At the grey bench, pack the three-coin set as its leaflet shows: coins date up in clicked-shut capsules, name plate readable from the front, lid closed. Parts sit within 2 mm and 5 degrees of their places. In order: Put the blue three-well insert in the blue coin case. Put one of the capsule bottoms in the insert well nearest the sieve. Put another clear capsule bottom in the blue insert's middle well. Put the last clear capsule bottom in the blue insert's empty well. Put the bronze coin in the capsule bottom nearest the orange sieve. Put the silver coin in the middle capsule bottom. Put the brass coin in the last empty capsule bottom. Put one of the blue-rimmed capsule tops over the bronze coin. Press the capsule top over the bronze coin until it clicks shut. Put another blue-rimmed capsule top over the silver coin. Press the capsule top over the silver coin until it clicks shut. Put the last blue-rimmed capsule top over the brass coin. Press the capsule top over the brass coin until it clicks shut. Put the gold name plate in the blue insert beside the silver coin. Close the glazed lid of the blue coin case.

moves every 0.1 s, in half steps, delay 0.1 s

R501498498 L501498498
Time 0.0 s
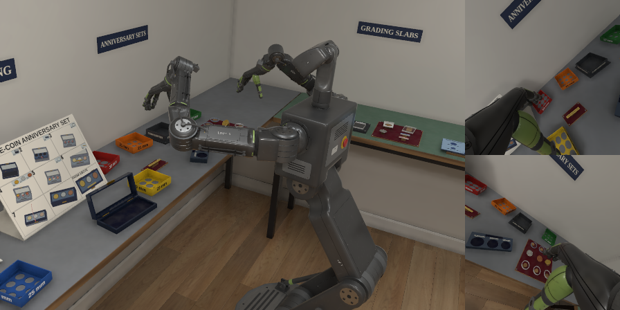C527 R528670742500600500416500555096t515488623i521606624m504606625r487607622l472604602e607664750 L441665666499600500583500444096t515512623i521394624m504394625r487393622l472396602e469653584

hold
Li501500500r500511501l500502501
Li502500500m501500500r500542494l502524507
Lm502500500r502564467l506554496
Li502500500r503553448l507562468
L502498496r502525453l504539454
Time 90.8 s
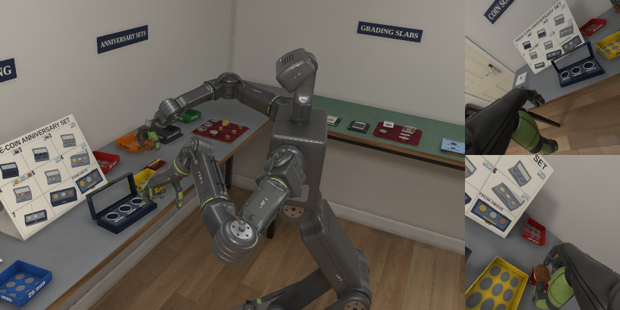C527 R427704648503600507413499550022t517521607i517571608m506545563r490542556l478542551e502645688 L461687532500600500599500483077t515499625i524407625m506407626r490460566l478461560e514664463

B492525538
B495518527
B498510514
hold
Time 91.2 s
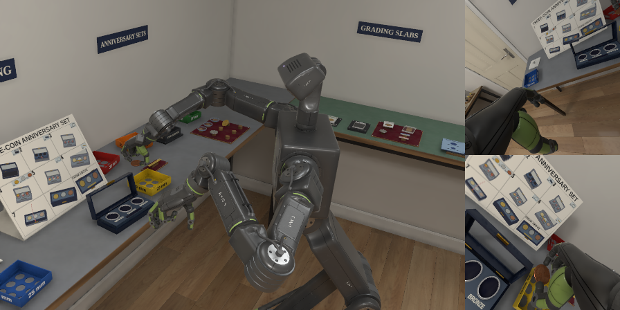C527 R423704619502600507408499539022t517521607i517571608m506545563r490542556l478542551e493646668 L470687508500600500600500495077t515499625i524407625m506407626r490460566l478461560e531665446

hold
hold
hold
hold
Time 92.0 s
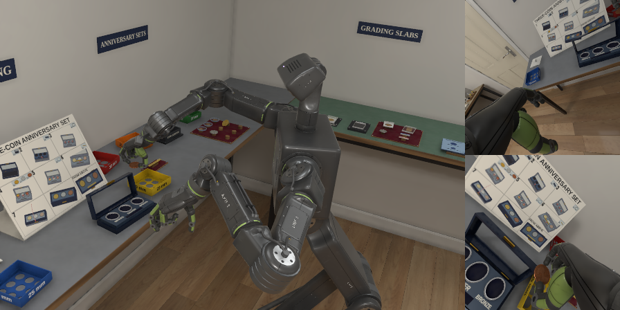C527 R422704618502600507408499539022t517521607i517571608m506545563r490542556l478542551e492646666 L471687507500600500600500496077t515499625i524407625m506407625r490460566l478461560e532664444

Rt499505498r500501500
R510504494500504500500
R520516481500508500500
R529528472503516499500
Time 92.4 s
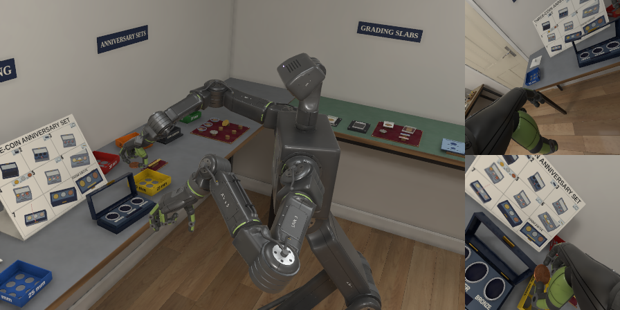C527 R423705618502600506408499540022t516521607i517571608m506545563r490543556l478542551e491646666 L471687507500600500600500496077t515499625i524407625m506407626r490460566l478461560e532664444

R531530468503526499500
R529528467503532499500
R527526471501534498500
R527526475502532496500
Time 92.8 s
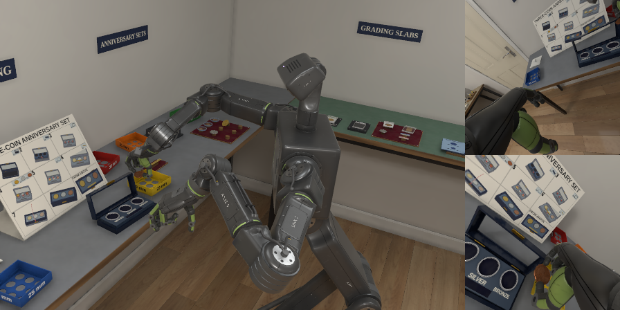C527 R429711611504600508416499555022t516521607i517571608m506545563r490543556l478542551e488648659 L471687507500600500600500496077t515499625i524407625m506407625r490460566l478461560e532664444

R527524475502532496500
R522532477502532496500
R513544482501530498500
R503548493501522498500
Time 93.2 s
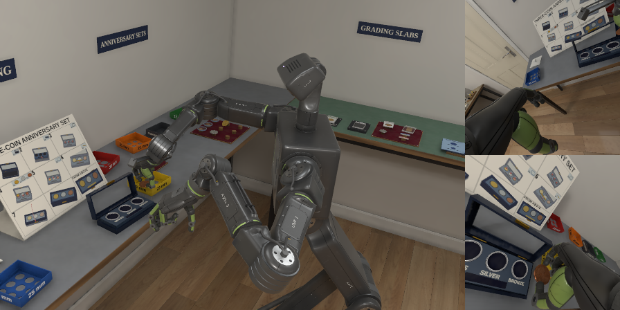C527 R434717605508599507432500573022t516521607i517571608m506545563r490543556l478542551e484653649 L471687507500600500600500496077t515499625i524407625m506407625r490460566l478461560e532664444

R491538505
R486526511500502500500
R490516511
R495506506
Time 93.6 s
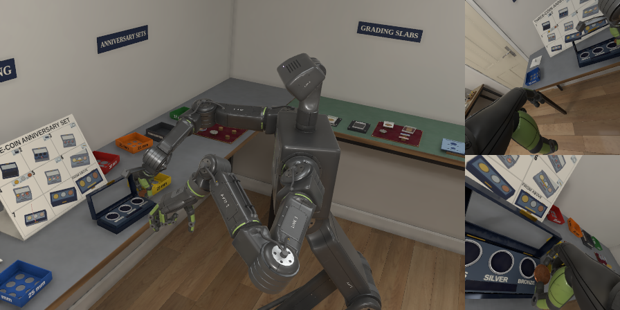C527 R433726605510599507440500580022t516521607i517571608m506545563r490543556l478542551e483658645 L471687507500600500600500496077t515499625i524407625m506407625r490460566l478461560e532664444

hold
hold
R502498501
hold
hold
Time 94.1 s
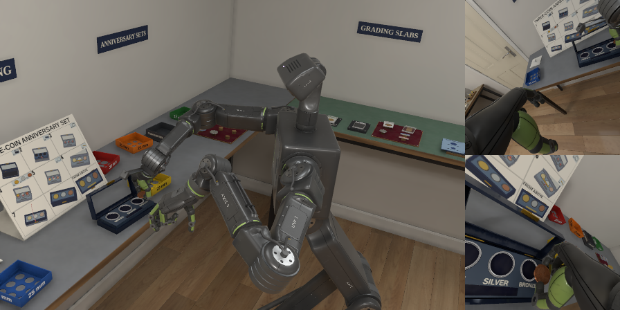C527 R432727605510599507440500580022t516521607i517571608m506545563r490543556l478542551e483659645 L471687507500600500600500496077t515499625i524407625m506407626r490460566l478461560e532664444

hold
hold
R503498504
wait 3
R491508496500502500500
R478516490501502498500
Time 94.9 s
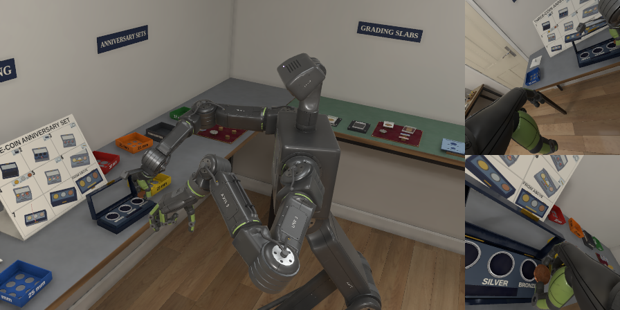C527 R432727606510599507439500580022t516521607i517571608m506545563r490543556l478542551e483659645 L471687507500600500600500496077t515499625i524407625m506407626r490460566l478461560e532664444

R481518489
R490514493
R496508498
R500504500
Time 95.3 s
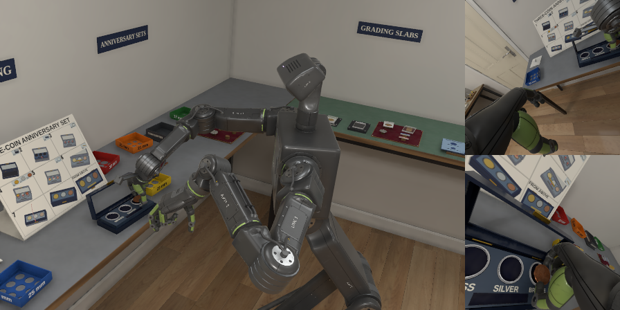C527 R428731603511599508440500580022t516521607i517571608m506545563r490543556l478542551e482661639 L470687507500600500600500496077t515499625i524407625m506407626r490460566l478461560e532664444

R500500500
R498498499
R498498499
hold
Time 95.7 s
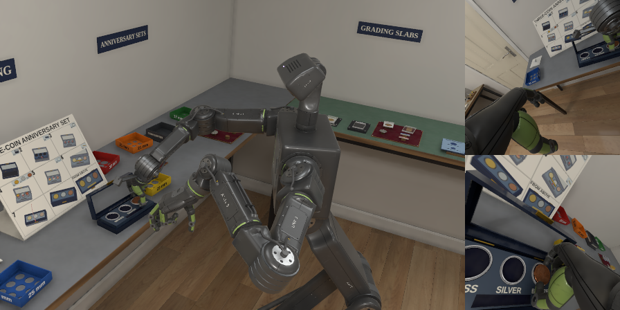C527 R427732603511599508440500580022t516521607i517571608m506545563r490543556l478542551e482662638 L471687507500600500600500496077t515499625i524407625m506407625r490460566l478461560e532664444

hold
hold
Rt500502499i501497499
Rt500501500i500499500
Rt500498500i500502500
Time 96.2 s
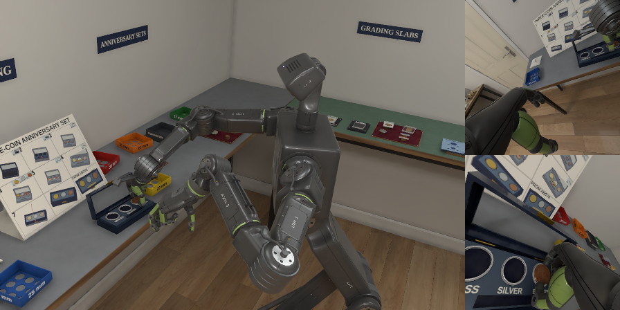C527 R427732603511599508440500580022t516521607i517571608m506545563r490543556l478542551e482662638 L471687507500600500600500496077t515499625i524407625m506407625r490460566l478461560e532664444

Rt499497500i499503500
hold
Rt500499500m500499505r500498503l500498503
R502494501m500498507r500497504l500499503
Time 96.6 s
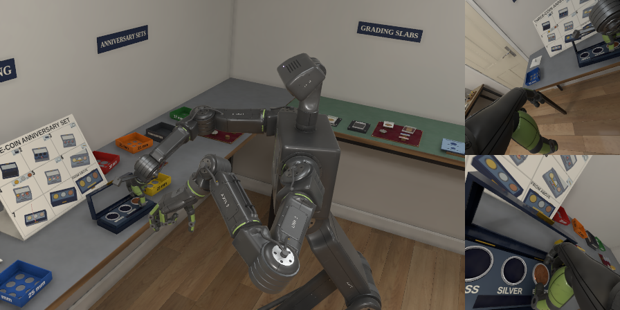C527 R427732603511599508440500580026t516519607i516574608m506545563r490543556l478542551e482662638 L471687507500600500600500496077t515499625i524407625m506407626r490460566l478461560e532664444

R502486501m500499508r500498507l501498506
R510472498m500499507l500499503
R524458492r500500503
R522444500499494502500t500498500i500502500m500500503r500500502l500500502
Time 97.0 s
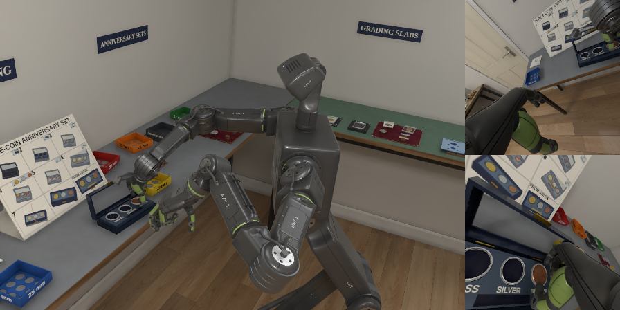C527 R427730602511599508440500580025t516519607i516574608m506544571r490540562l478540556e482660639 L471687507500600500600500496077t515499625i524407625m506407625r490460566l478461560e532664444

R506434525499482502500r500500502
R488434548498472504500
R480444555496466505500r500500502l500500502
R477450558496464505500
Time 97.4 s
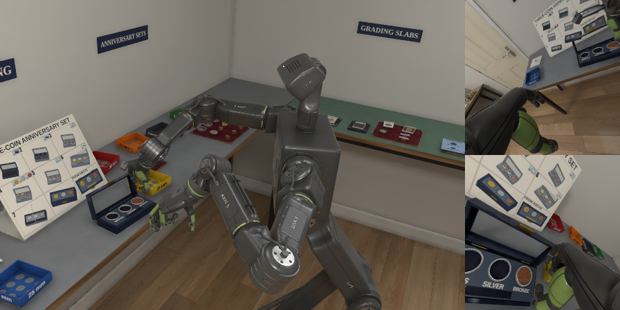C527 R428717606508599508431500573028t516517607i516576608m506544574r490541565l478540558e484652648 L471687507500600500600500496077t515499625i524407625m506407626r490460566l478461560e532664444

R474450559496466505500
R477454553496474503500l501499501
R483464540497484501500
R490478526
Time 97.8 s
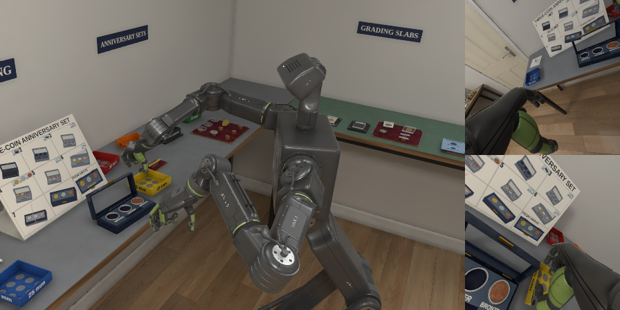C527 R423707618503600506416499554028t516517607i516576608m506544574r490540566l478540559e489646662 L471687507500600500600500496077t515499625i524407625m506407626r490460566l478461560e532664444

R497490512
R500496504
hold
hold
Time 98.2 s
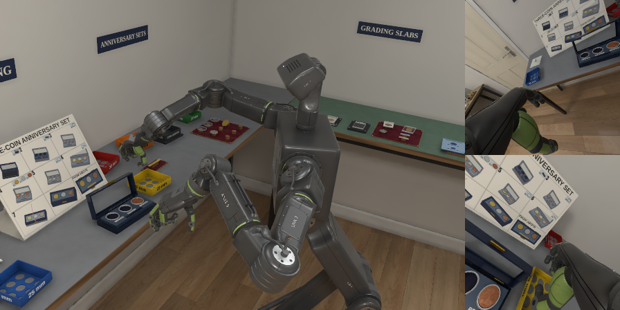C527 R421704621503600506415500552028t516517607i516576608m506544574r490540566l479539560e491645664 L471687507500600500600500496077t515499625i524407625m506407626r490460566l478461560e532664444

B500498497
B500491488
B501480474
B501470460
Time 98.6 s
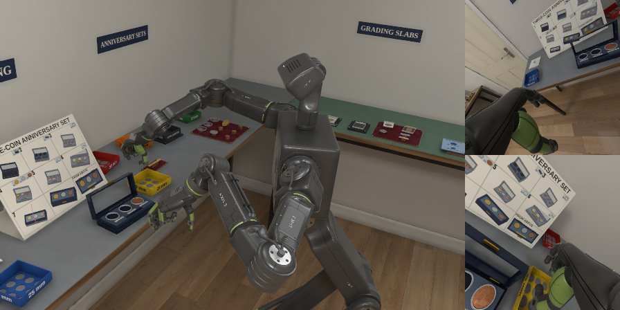C527 R422704626503600506416499554028t516517607i516576608m506544574r490540566l479539560e492645667 L469687511500600500600500494077t515499625i524407625m506407625r490460566l478461560e531664446

B500461448
B500453438
B500448432
B500445427
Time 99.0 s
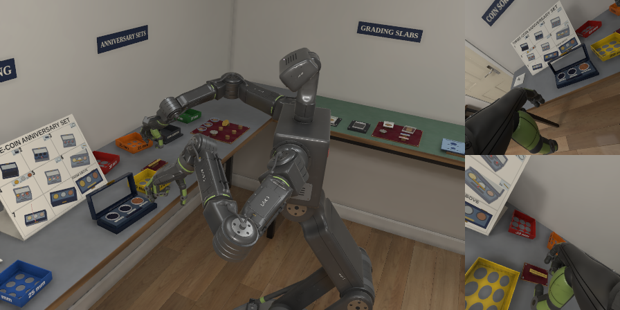C527 R433705668504600505426500567028t516517607i516576608m506544574r490540566l479539560e508646693 L461687547500600500597500477077t515499625i524407625m506407625r490460566l478461560e512665469

B499443424
B499444425
B499448430
B499452436
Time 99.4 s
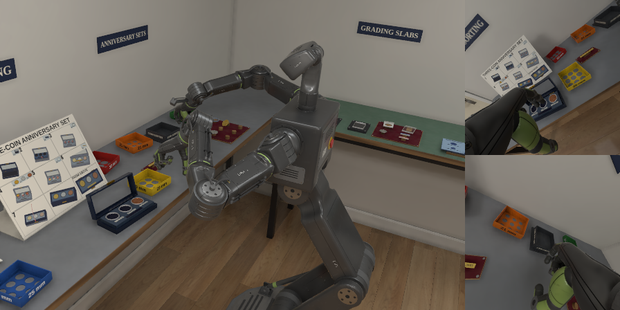C527 R460704719505600504442500582028t516517607i516576608m506544574r490540566l479539560e537645728 L460687595500600500590500457077t515499625i524407625m506407625r490460566l478461560e494664507

B500458444
B500466455
B500476467
B500486481
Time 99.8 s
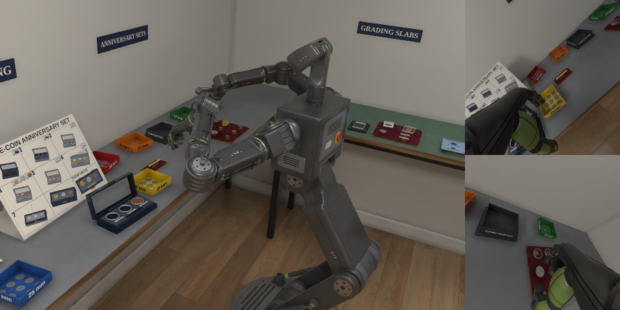C527 R486704752505600503456500590028t516517607i516576608m506544574r490540566l479539560e565645749 L467687629500600499582500443077t515499625i524407625m506407625r490460566l478461560e485664539

hold
hold
hold
hold
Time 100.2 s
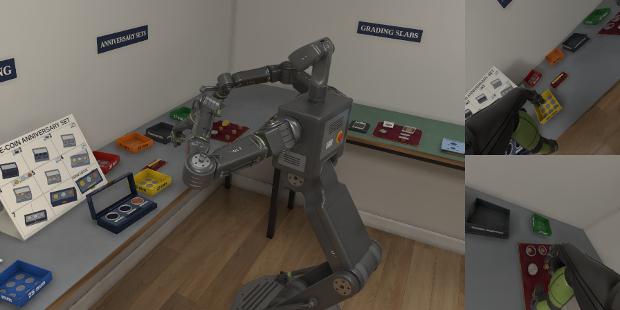C527 R489704754506600503458500591028t516517607i516576608m506544574r490540566l479539560e571645752 L467687632500600500581500442077t515499625i524407625m506407626r490460566l478461560e484664545

hold
hold
hold
hold
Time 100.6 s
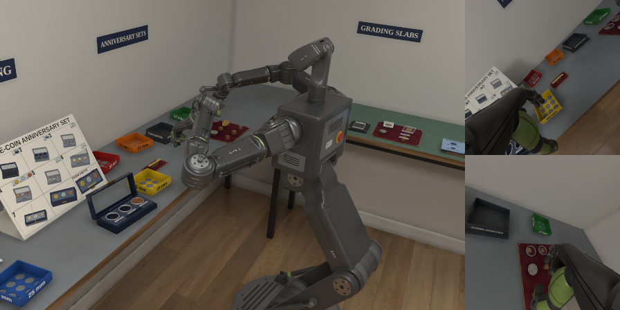C527 R489704755506600503458500591028t516517607i516576608m506544574r490540566l479539560e571645752 L467687633500600500581500441077t515499625i524407625m506407626r490460566l478461560e484664546

hold
R504514515500494500500
R505532531499488502500
R507542541498478504500
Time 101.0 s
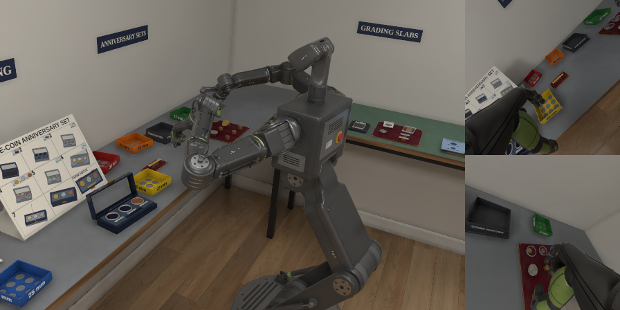C527 R489707757506600503455500589028t516517607i516576608m506544574r490540566l479539560e571646753 L467687632500600500581500441077t515499625i524407625m506407626r490460566l478461560e484664546

R507540541499470506500
R506540538499466506500
R505538536497466505500
R505544536497468505500
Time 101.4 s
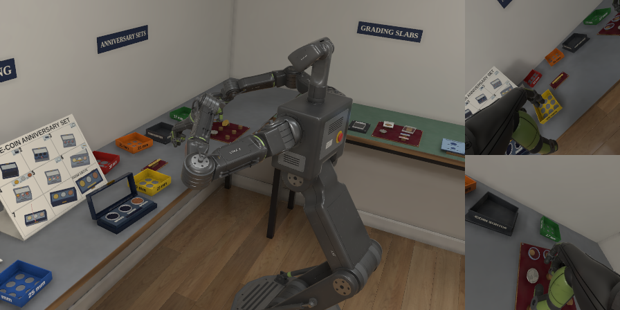C527 R489716765502600503437499578028t516517607i516576608m506544574r490540566l479539560e579651757 L467687632500600500581500441077t515499625i524407625m506407625r490460566l478461560e484664546

R503550535498472504500
R503550521498484504500
R503540508499494502500
R504526502
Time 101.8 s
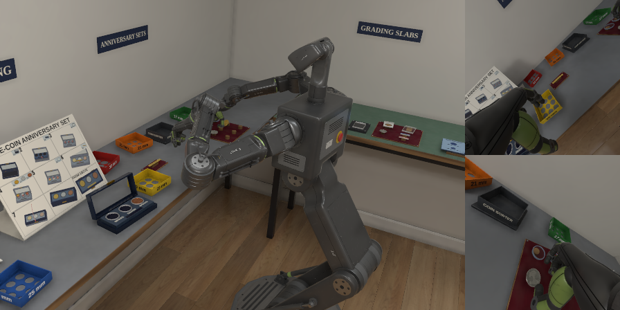C527 R489726770499600501425499566028t516517607i516576608m506544574r490540566l479539560e583657759 L467687633500600500581500441077t515499625i524407625m506407626r490460566l478461560e484664546

R503514499
R501506498
hold
hold
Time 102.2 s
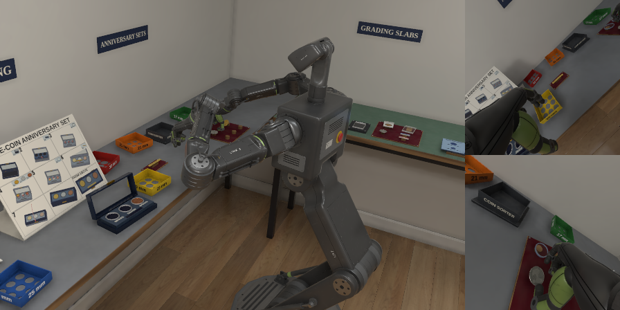C527 R489729771499600501425499566028t516517607i516576608m506544574r490540566l479539560e583659758 L467687632500600500581500441077t515499625i524407625m506407625r490460566l478461560e484664546

R503498499
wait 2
R503508499
R503518499500498500500
R503520499
R503514499
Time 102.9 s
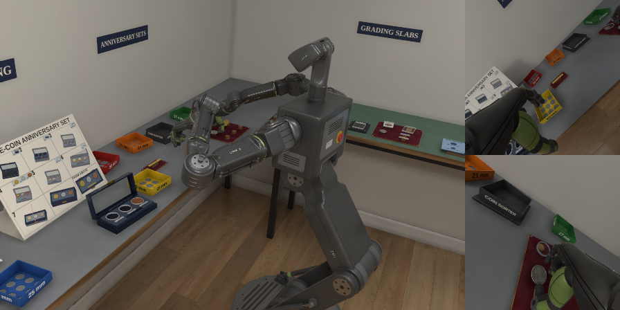C527 R490732770500600501424499565028t516517607i516576608m506544574r490540566l479539560e583661758 L467687632500600500581500441077t515499625i524407625m506407626r490460566l478461560e484664546

R503510499
hold
R502500501
Rt501506500i501495500
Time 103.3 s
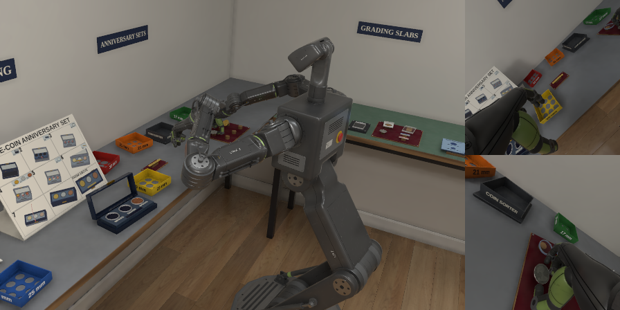C527 R490734770499600501424499565028t516517607i516576608m506544574r490540566l479539560e582662758 L467687632500600500581500441077t515499625i524407625m506407625r490460566l478461560e484664546

hold
Ri500495500
Ri500495500
Rt499497499i500499499
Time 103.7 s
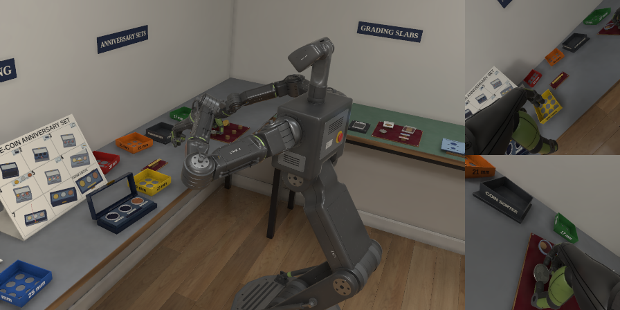C527 R490734771499600501424499565021t517522607i517572608m506544574r490540566l479539560e582662758 L467687632500600500581500441077t515499625i524407625m506407626r490460566l478461560e484664546

R503498499t499500499i500497499m500500499r500500499l500500499
Rt500503498i501496498m500500497r500500497l501500497
Ri501495499
Rt501505499m500500497r500500497
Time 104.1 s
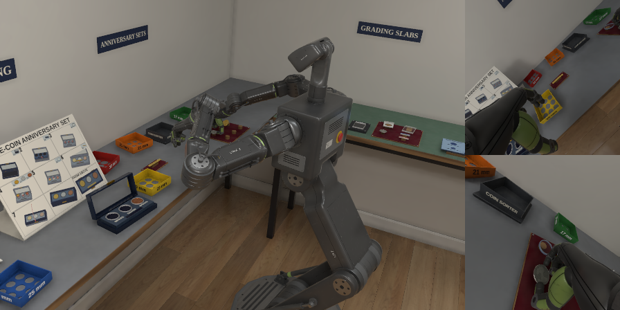C527 R490734770499600501424499565021t517521607i517571608m506544572r490540564l479539558e582662758 L467687632500600500581500441077t515499625i524407625m506407625r490460566l478461560e484664546

Rt500504499i501494498m500500497r500500497l501500497
Rm500500497
Rm500500497r500500497
R503492499m500500497r500500497l500500498
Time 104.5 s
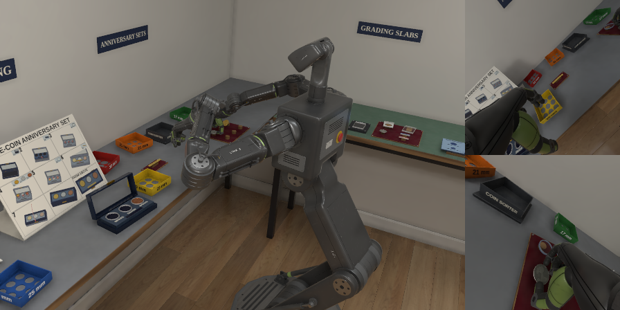C527 R490734770499600501424499565021t517521607i517571608m506544568r491540561l480539555e582662758 L467687632500600500581500441077t515499625i524407625m506407625r490460566l478461560e484664546

R503482499
R502464501t500504499i500496500m500500497r499501497l500500498
R501450498500502500500m500500497l500501498
R503436490503510499500t500499501i500502502m500500508r500500507l500500506
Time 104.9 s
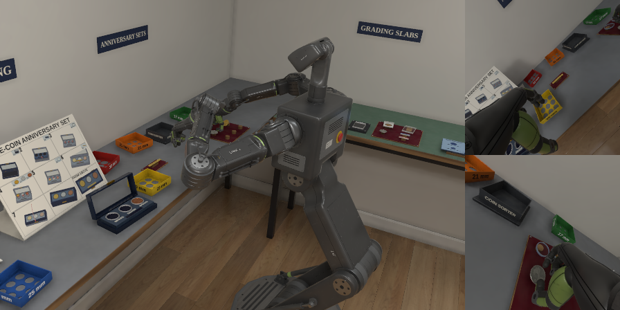C527 R490729771499600501424499566013t517526606i518564606m506544565r490540558l479539553e583660758 L467687632500600500581500441077t515499625i524407625m506407626r490460566l478461560e484664546

R506446487503514499500t500500501i499503501
R504472491m500500509
hold
Rl500500501
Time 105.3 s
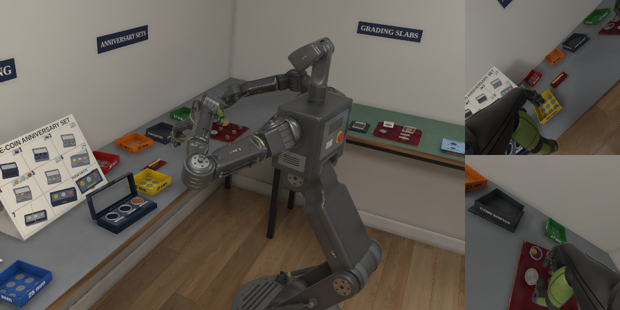C527 R490721769500600502429498570014t517526606i517567607m506543574r491540565l479539559e583656759 L467687632500600500581500441077t515499625i524407625m506407626r490460566l478461560e484664546

R501504503500498500500t499492500i499510500
R500516509499492502500t499491500
R498528513497490501500
R500534509497492501500
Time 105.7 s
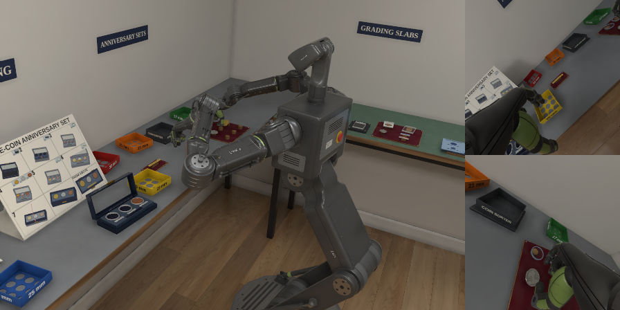C527 R490724770499600502426498568025t516519606i516575608m506543574r491540566l479539560e583656759 L467687632500600500581500441077t515499625i524407625m506407626r490460566l478461560e484664546

R501530503
R502520501
R503510499
hold
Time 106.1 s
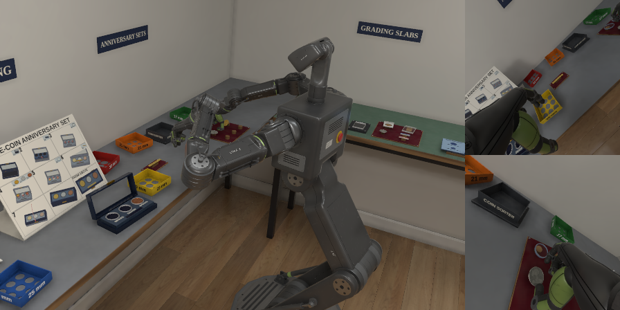C527 R489730771499600501425499566027t516518606i516577608m506543574r491540566l479539560e583660758 L467687632500600500581500441077t515499625i524407625m506407625r490460566l478461560e484664546

hold
R503498499
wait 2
R503508499
R501516498
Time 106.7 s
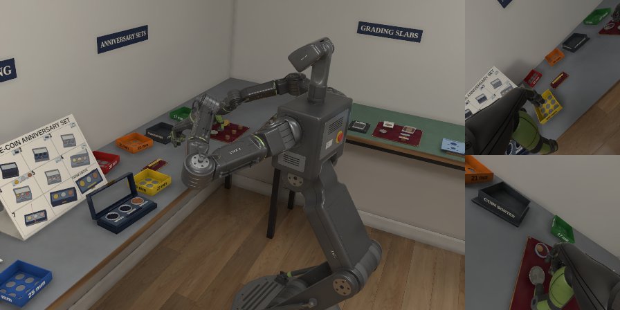C527 R489730771499600501425499566027t516518606i516577608m506543574r491540566l479539560e583660758 L467687632500600500581500441077t515499625i524407625m506407625r490460566l478461560e484664546

R501520498
R503516499
R503510499
R503504499
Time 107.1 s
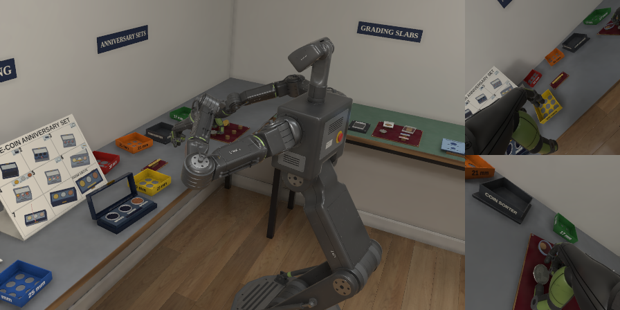C527 R489734770499600501425499566027t516518606i516577608m506543574r491540566l479539560e582662758 L467687632500600500581500441077t515499625i524407625m506407626r490460566l478461560e484664546

hold
hold
Rt501505500i501495500
hold
Ri500495500
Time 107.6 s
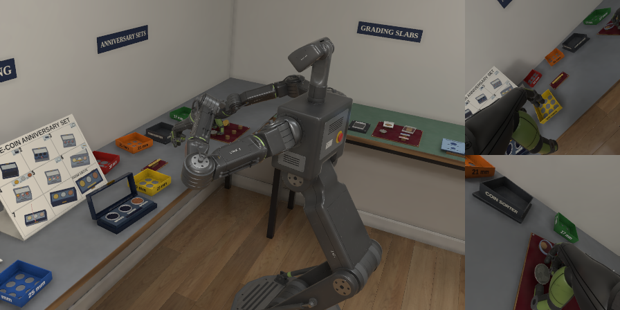C527 R489735770499600501425499566026t516518606i516576608m506543574r491540566l479539560e582663758 L467687632500600500581500441077t515499625i524407625m506407625r490460566l478461560e484664546

Ri500495500
Rt500497500i500499500
R502498501t499500499i500498499m500500499l500500499
Rt500503499i501496498m500500497r500500497l500500497
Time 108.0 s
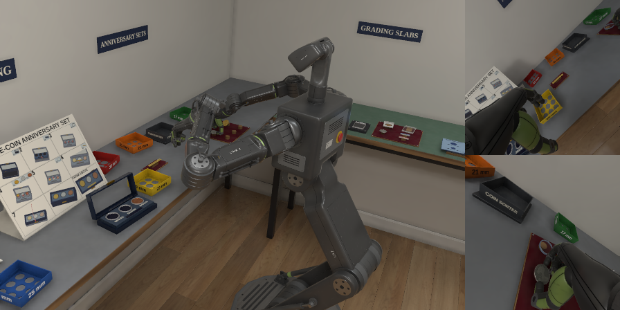C527 R489735770499600501425499566021t517521607i517571608m506543574r491540566l479539560e582662758 L467687632500600500581500441077t515499625i524407625m506407626r490460566l478461560e484664546

Rt500505499i501495499l501500497
Rm500500497
Rm500500497r500500497l501501497
Rm500500497
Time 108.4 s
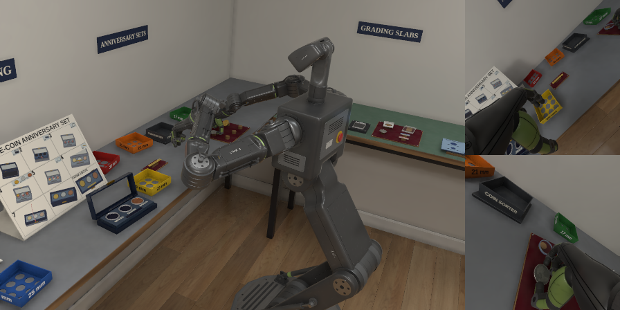C527 R489735770499600501425499566021t517521607i517571608m506543571r491540563l479539557e582662758 L467687632500600500581500441077t515499625i524407625m506407626r490460566l478461560e484664546

Rm500500497r499500497
Rm500500497r499500497l500500498
R503498499
R503492499m500500497r500501497l500500498
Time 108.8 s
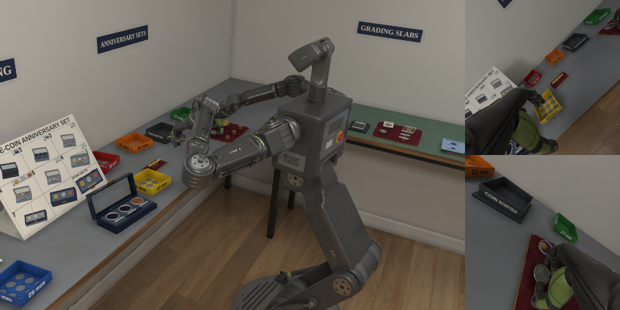C527 R489734770499600501425499566021t517521607i517571608m506544568r490540560l479540554e582662758 L467687632500600500581500441077t515499625i524407625m506407625r490460566l478461560e484664546

R503482499
R502464501
R503448499m500501498r500501499l500501499
R504436491501510498500
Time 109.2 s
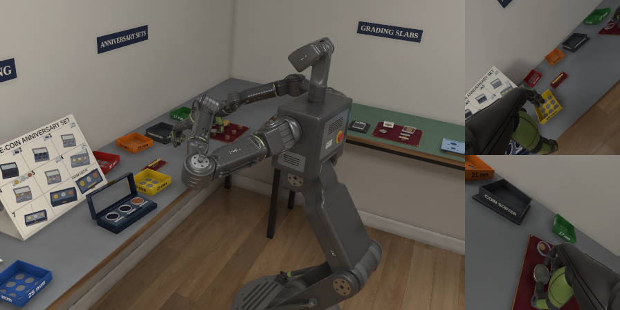C527 R489731770499600501425499566021t517521607i517571608m506544565r490541557l479540552e583661758 L467687632500600500581500441077t515499625i524407625m506407626r490460566l478461560e484664546

R506432483501520498500
R505440476504528497500m500501499r500502499l500501499
R507454477504532495500
R508462475503532495500
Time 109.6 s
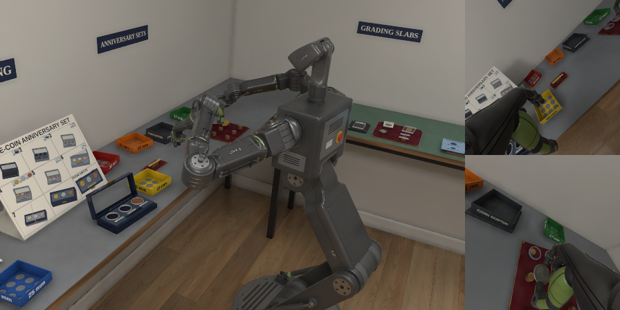C527 R490718768500600502434499575022t517521607i517571608m506545563r490542556l478541551e582654758 L467687632500600500581500441077t515499625i524407625m506407625r490460566l478461560e484664546

R508464475503532495500
R507462472502530496500
R509458471502528496500
R510460476500520496500
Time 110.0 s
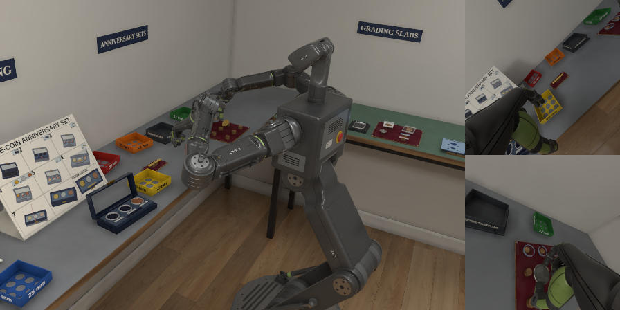C527 R491710762504600504453499588022t517521607i517571608m506545563r490543556l478542551e576650756 L467687632500600500581500441077t515499625i524407625m506407625r490460566l478461560e484664546

R506468478499512497500
R505482489
hold
hold
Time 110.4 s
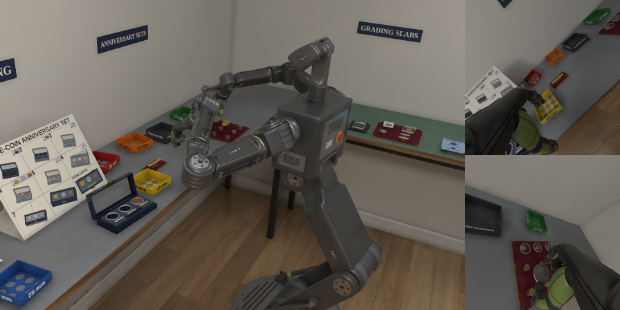C527 R493704758507600503463499593022t517521607i517571608m506545563r490543556l478542551e574647754 L467687632500600500581500441077t515499625i524407625m506407625r490460566l478461560e484664546

hold
hold
hold
B500504506
B500512517
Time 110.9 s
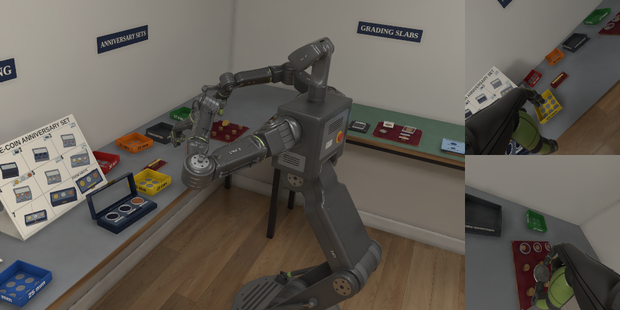C527 R493704758507600503463500593022t517521607i517571608m506545563r490543556l478542551e574647754 L467687632500600500581500441077t515499625i524407625m506407625r490460566l478461560e484664546

B500521530
B500529542
B499536553
B499541561
